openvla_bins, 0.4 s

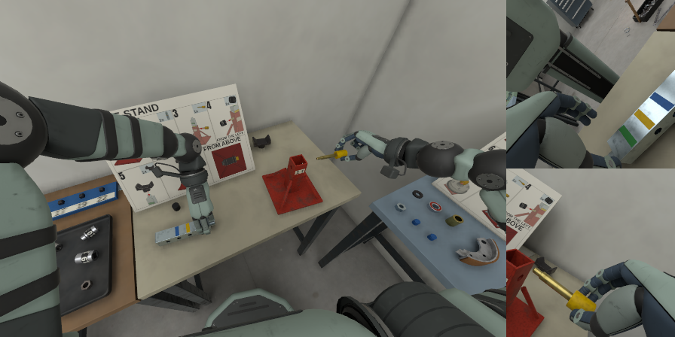R 250 -43 529, -43 36 83, -26 -93 27, 15, tips 13 25 104, 20 53 105, 5 52 105, -8 36 47. L -138 138 513, 0 64 77, -33 -73 60, 53, tips 13 -6 105, 20 -72 105, 5 -72 105, -9 -34 56. Base. Camera 553, 0 -63 -77

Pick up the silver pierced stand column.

134 142 152 135 124 126 0 128 123 131 128 129 129 128 130 129 128 128 128 128 128 128 128 128 128 171 128 128 128 128 128 128 128 128 128 128 128 128 128 128 128
